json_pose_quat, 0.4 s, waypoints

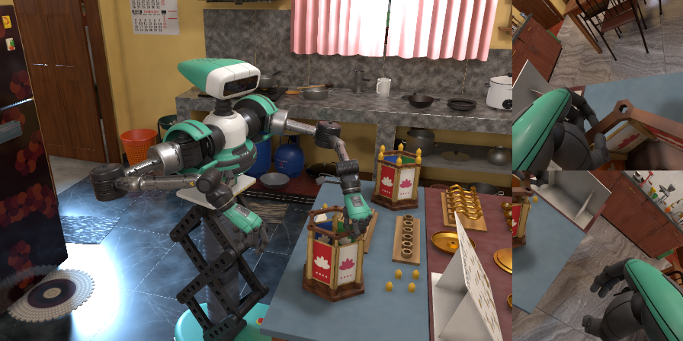R 397 -401 331, 0 0 -100, 96 26 0, 34, tips 15 22 124, 24 71 125, 6 72 125, -10 40 66, -21 39 60. L 559 -56 235, -5 1 -100, -75 66 4, 3, tips 19 -34 107, 18 -58 108, 6 -45 63, -10 -43 56, -22 -42 51. Base. Camera 1003 -1281 1031, -50 76 -40, 84 54 -2
{"right": {"position": [0.397, -0.401, 0.331], "rotation": [0.001, -0.607, -0.795, 0.002], "gripper": 0.034, "thumb": [0.015, 0.022, 0.124], "index": [0.024, 0.071, 0.125], "middle": [0.006, 0.072, 0.125], "ring": [-0.010, 0.040, 0.066], "little": [-0.021, 0.039, 0.060]}, "left": {"position": [0.559, -0.056, 0.235], "rotation": [0.023, 0.410, -0.912, -0.014], "gripper": 0.003, "thumb": [0.019, -0.034, 0.107], "index": [0.018, -0.058, 0.108], "middle": [0.006, -0.045, 0.063], "ring": [-0.010, -0.043, 0.056], "little": [-0.022, -0.042, 0.051]}, "base": [0.000, 0.000, 0.000]}

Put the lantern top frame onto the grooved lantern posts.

{"right": {"position": [0.397, -0.400, 0.331], "gripper": 0.035, "little": [-0.021, 0.039, 0.059]}, "left": {"position": [0.558, -0.056, 0.232], "rotation": [0.027, 0.409, -0.912, -0.014], "gripper": 0.000, "thumb": [0.020, -0.051, 0.097], "index": [0.022, -0.042, 0.097], "middle": [0.006, -0.044, 0.063], "little": [-0.021, -0.042, 0.051]}, "base": [0.000, 0.000, -0.001]}
